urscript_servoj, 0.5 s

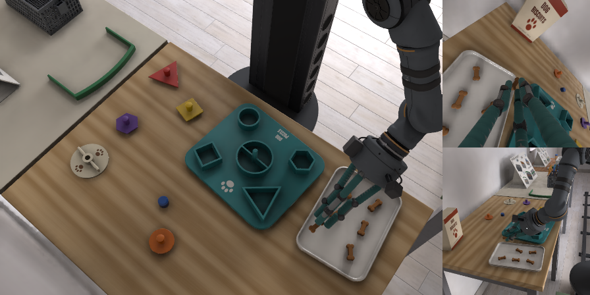R joints -41 -34 79 69 -86 64 -147, 521 482 75, 75 -15 -65, 63 -14 76, 19. Torso joints 850. Camera 894 524 996, -35 -31 -88, -63 78 -2
servoj([-0.7070, -0.5869, 1.3855, 1.1970, -1.5039, 1.1188, -2.5718])
rq_move(217)
set_torso([0.850])

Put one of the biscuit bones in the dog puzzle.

servoj([-0.8050, -0.3828, 1.3890, 1.0095, -1.2868, 1.3167, -2.7267])
rq_move(255)
